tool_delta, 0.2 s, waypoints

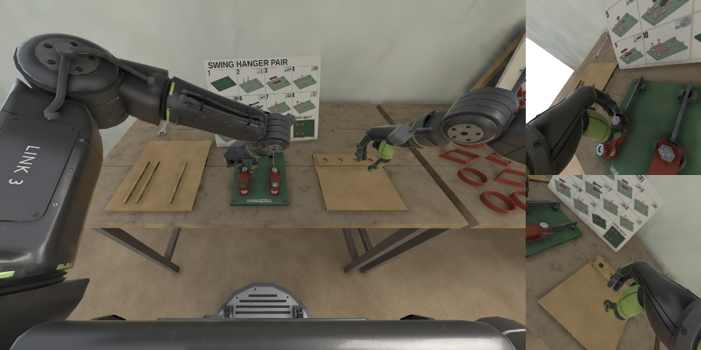R 285 344 336, 1 100 -1, -25 1 97, 24, tips 15 27 124, 24 66 125, 6 66 125, -10 40 66, -21 39 59. L -59 412 377, -4 100 2, 80 5 -59, 26, tips 21 -25 125, 24 -66 126, 7 -66 125, -10 -40 66, -21 -39 60. Base. Head 0 50. Camera 464, 0 77 64, 100 0 0

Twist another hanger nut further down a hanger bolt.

R500500500500500500499t500500500i500500500m501500500r500500500l500500499 L500500500500500500497t494497499i500500500m500500500r500500500l500500500 B500500500
